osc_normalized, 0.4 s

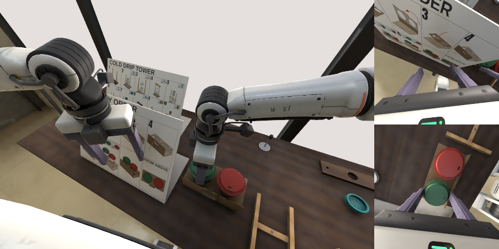R 375 33 102, 0 0 -100, -100 -3 0, 86. L 299 251 188, 0 0 -100, 39 -92 0, 89. Base. Camera 146 22 542, 66 18 -73, 27 -96 0

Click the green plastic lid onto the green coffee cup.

[-0.004, 0.000, -0.029, 0.000, 0.000, 0.000, -0.14, 0.000, 0.000, 0.000, 0.000, 0.000, 0.000, -0.39, 0.000, 0.000, 0.000]
